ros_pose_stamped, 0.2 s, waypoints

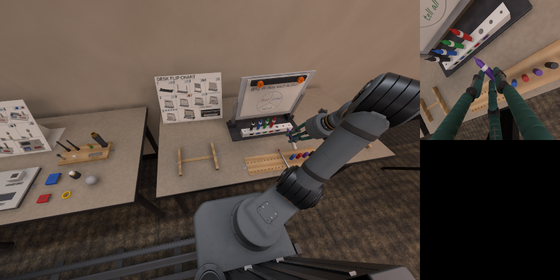R 409 -357 130, 39 14 -91, 14 -99 -9, 26. Base. Camera 13 155 734, 60 -11 -79, -17 -98 0
pose: {position: {x: 0.4095, y: -0.3572, z: 0.1298}, orientation: {x: -0.976, y: -0.058, z: -0.204, w: 0.059}}
gripper: {position: 0.0260}
base: {forward: 0.0000, left: 0.0000, turn_left: 0.000}

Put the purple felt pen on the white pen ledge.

pose: {position: {x: 0.4685, y: -0.3655, z: 0.1459}, orientation: {x: -0.899, y: -0.116, z: -0.406, w: 0.112}}
gripper: {position: 0.0003}
base: {forward: 0.0000, left: 0.0006, turn_left: 0.000}
